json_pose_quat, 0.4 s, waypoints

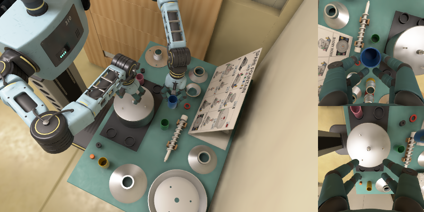R 381 -28 234, 0 1 -100, 100 1 0, 51, tips 19 -33 131, 19 33 131, -19 33 131, -19 -33 131. L 538 64 189, 6 -25 -97, -97 -25 0, 34, tips 19 24 131, 19 -26 131, -19 -11 127, -19 11 127. Base. Camera 670 -397 1143, -16 38 -91, 91 42 1
{"right": {"position": [0.381, -0.028, 0.234], "rotation": [0.002, -0.705, -0.710, -0.004], "gripper": 0.051, "thumb": [0.019, -0.033, 0.131], "index": [0.019, 0.033, 0.131], "middle": [-0.019, 0.033, 0.131], "ring": [-0.019, -0.033, 0.131]}, "left": {"position": [0.538, 0.064, 0.189], "rotation": [0.079, 0.783, -0.608, 0.103], "gripper": 0.034, "thumb": [0.019, 0.024, 0.131], "index": [0.019, -0.026, 0.131], "middle": [-0.019, -0.011, 0.127], "ring": [-0.019, 0.011, 0.127]}, "base": [0.000, 0.000, 0.000]}

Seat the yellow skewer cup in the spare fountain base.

{"right": {"position": [0.417, -0.128, 0.241], "rotation": [0.000, -0.705, -0.709, 0.001], "gripper": 0.050, "thumb": [0.019, -0.034, 0.131], "ring": [-0.019, -0.032, 0.131]}, "left": {"position": [0.538, 0.063, 0.189], "gripper": 0.020, "thumb": [0.019, 0.015, 0.128], "index": [0.019, -0.011, 0.127]}}
